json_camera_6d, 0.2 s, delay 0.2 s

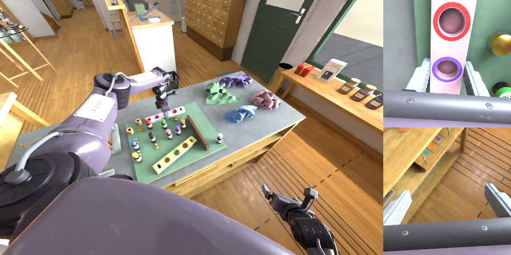R 368 280 537, 27 0 96, 91 32 -25, 110. L -174 -88 858, 0 61 79, 42 72 -55, 46. Base. Camera 651, 0 -61 -79
{"right": {"position": [0.368, 0.280, 0.537], "rotation": [0.309, -0.947, -0.084, 0.913, 0.320, -0.252], "gripper": 0.110}, "left": {"position": [-0.174, -0.088, 0.858], "rotation": [0.908, -0.332, 0.257, 0.420, 0.719, -0.553], "gripper": 0.046}, "base": [0.000, 0.000, 0.000]}

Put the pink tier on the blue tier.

{"right": {"position": [0.368, 0.277, 0.534], "rotation": [0.309, -0.947, -0.084, 0.913, 0.320, -0.252], "gripper": 0.110}, "left": {"position": [-0.174, -0.091, 0.854], "rotation": [0.908, -0.332, 0.257, 0.420, 0.719, -0.553], "gripper": 0.036}, "base": [0.000, 0.000, 0.000]}
